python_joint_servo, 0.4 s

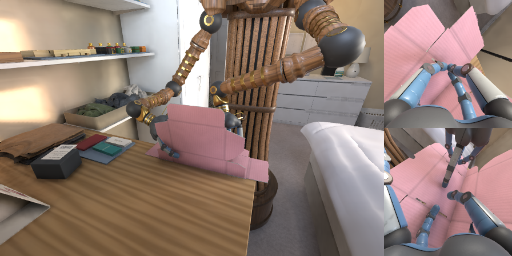R joints 84 31 -87 93 90 -91 10, 550 -210 824, -5 86 -50, 100 0 -8, 195, tips 0 -149 154, 10 0 179, 1 87 180, -46 0 177. L joints 10 75 -120 109 53 -93 25, 519 2 804, 32 33 -89, -14 94 30, 130, tips 0 9 179, 13 0 181, -1 -140 160, -13 0 181. Torso joints 379. Base. Camera 1193 98 1235, -84 -35 -42, -38 92 -1
right.servo_j([1.461, 0.536, -1.511, 1.620, 1.578, -1.580, 0.173])
right.gripper.move(0.195)
right.move_thumb(0.000, -0.149, 0.154)
right.move_index(0.010, 0.000, 0.179)
right.move_middle(0.001, 0.087, 0.180)
right.move_ring(-0.046, 0.000, 0.177)
left.servo_j([0.174, 1.317, -2.090, 1.909, 0.923, -1.630, 0.442])
left.gripper.move(0.130)
left.move_thumb(0.000, 0.009, 0.179)
left.move_index(0.013, 0.000, 0.181)
left.move_middle(-0.001, -0.140, 0.160)
left.move_ring(-0.013, 0.000, 0.181)
torso.move(0.379)
base.move(0.000, 0.000, 0.000)

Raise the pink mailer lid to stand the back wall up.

right.servo_j([1.451, 0.532, -1.511, 1.597, 1.580, -1.580, 0.161])
right.move_thumb(0.000, -0.151, 0.152)
right.move_middle(-0.003, 0.085, 0.177)
right.move_ring(-0.060, 0.001, 0.180)
left.servo_j([0.126, 1.309, -2.100, 1.849, 0.968, -1.675, 0.415])
left.gripper.move(0.115)
left.move_index(0.010, 0.000, 0.179)
left.move_middle(0.010, -0.126, 0.169)
left.move_ring(-0.010, 0.000, 0.179)
torso.move(0.377)
